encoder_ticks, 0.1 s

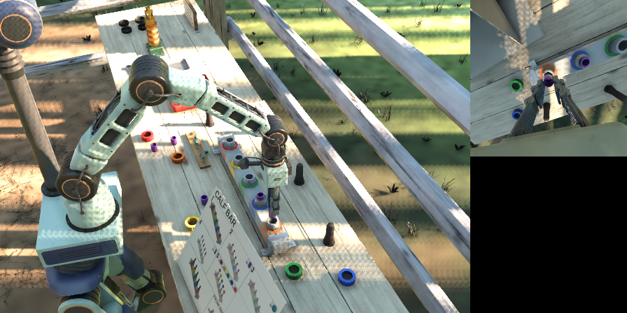R joints 10 34 7 97 -5 50 -1, 545 -42 149, 0 0 -100, 0 100 0, 23. Torso joints 395. Base. Camera 291 -1075 1268, 11 75 -65, 98 -19 -5
2158,2435,2123,3147,1995,2614,2035,23,395,0,0,2048

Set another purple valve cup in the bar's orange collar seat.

2156,2443,2121,3144,1993,2612,2037,20,395,0,0,2048
